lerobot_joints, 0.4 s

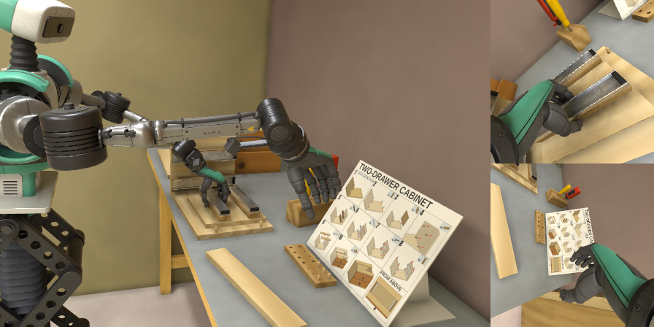R joints 106 69 -97 63 117 -59 -70, 594 -497 305, 33 -21 -92, 62 78 4, 64, tips 14 7 124, 21 86 126, 4 86 125, -13 87 122, -28 89 109. L joints 69 44 -89 96 34 -61 72, 550 152 50, 0 0 -100, -100 -7 0, 38, tips 15 -20 125, 21 -73 126, 4 -73 126, -12 -73 122, -28 -73 109. Torso joints 322. Base. Camera 202 -1263 646, 29 91 -30, 96 -29 5
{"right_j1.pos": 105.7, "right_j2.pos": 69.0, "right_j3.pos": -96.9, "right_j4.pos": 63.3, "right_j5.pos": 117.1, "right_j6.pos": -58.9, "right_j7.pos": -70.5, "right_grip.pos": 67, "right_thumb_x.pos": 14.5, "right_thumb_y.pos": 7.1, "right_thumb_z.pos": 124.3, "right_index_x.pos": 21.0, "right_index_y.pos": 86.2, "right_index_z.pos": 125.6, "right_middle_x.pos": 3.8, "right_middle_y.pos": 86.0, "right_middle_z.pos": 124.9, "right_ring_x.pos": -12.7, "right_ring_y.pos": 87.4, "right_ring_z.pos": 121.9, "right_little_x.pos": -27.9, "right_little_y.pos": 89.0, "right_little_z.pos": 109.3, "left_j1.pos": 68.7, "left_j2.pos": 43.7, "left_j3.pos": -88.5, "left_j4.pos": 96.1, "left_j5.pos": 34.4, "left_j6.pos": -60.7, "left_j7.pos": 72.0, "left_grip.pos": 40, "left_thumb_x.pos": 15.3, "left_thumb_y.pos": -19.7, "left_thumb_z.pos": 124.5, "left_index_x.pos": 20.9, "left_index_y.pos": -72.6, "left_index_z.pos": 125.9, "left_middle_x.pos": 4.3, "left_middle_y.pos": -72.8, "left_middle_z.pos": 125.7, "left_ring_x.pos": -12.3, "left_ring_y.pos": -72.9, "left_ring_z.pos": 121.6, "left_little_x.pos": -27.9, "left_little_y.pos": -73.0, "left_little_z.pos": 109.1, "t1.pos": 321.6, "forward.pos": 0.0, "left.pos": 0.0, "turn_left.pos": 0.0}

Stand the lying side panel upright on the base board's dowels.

{"right_j1.pos": 105.7, "right_j2.pos": 69.1, "right_j3.pos": -96.9, "right_j4.pos": 63.4, "right_j5.pos": 117.1, "right_j6.pos": -58.9, "right_j7.pos": -70.5, "right_grip.pos": 67, "right_thumb_x.pos": 14.2, "right_thumb_y.pos": 6.8, "right_thumb_z.pos": 124.7, "right_index_x.pos": 21.7, "right_index_y.pos": 85.9, "right_index_z.pos": 125.7, "right_middle_x.pos": 3.8, "right_middle_y.pos": 86.6, "right_middle_z.pos": 125.2, "right_ring_x.pos": -12.2, "right_ring_y.pos": 88.1, "right_ring_z.pos": 121.8, "right_little_x.pos": -27.4, "right_little_y.pos": 88.8, "right_little_z.pos": 109.5, "left_j1.pos": 68.7, "left_j2.pos": 43.7, "left_j3.pos": -88.6, "left_j4.pos": 96.3, "left_j5.pos": 34.4, "left_j6.pos": -60.7, "left_j7.pos": 72.0, "left_grip.pos": 20, "left_thumb_x.pos": 20.2, "left_thumb_y.pos": -64.0, "left_thumb_z.pos": 106.6, "left_index_x.pos": 19.9, "left_index_y.pos": -47.1, "left_index_z.pos": 117.7, "left_middle_x.pos": 4.2, "left_middle_y.pos": -58.8, "left_middle_z.pos": 121.3, "left_ring_x.pos": -12.4, "left_ring_y.pos": -65.0, "left_ring_z.pos": 120.0, "left_little_x.pos": -27.0, "left_little_y.pos": -66.8, "left_little_z.pos": 109.1, "t1.pos": 321.6, "forward.pos": 0.2, "left.pos": 0.0, "turn_left.pos": 0.0}
